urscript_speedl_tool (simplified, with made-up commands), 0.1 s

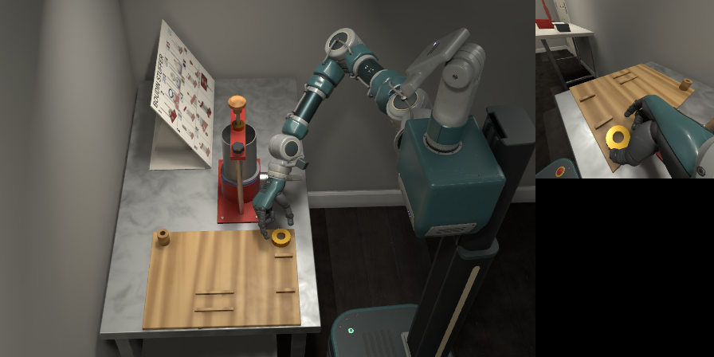R 27 1367 1036, 30 84 -45, -81 -1 -58, 44, tips 15 7 124, 15 87 125, 6 44 74, -10 41 66, -21 39 60. Base. Camera 1428, 0 75 67, 100 0 0

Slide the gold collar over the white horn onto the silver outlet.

speedl(in_tool([0.000, 0.000, 0.000, 0.00, 0.00, 0.00]), a=5)
rq_move(137)
set_thumb([0.000, 0.000, 0.000])
set_index([0.000, 0.000, 0.000])
set_middle([0.000, 0.000, 0.000])
set_ring([0.000, 0.000, 0.000])
set_little([0.000, 0.000, 0.000])
set_base([0.000, 0.000, 0.00])
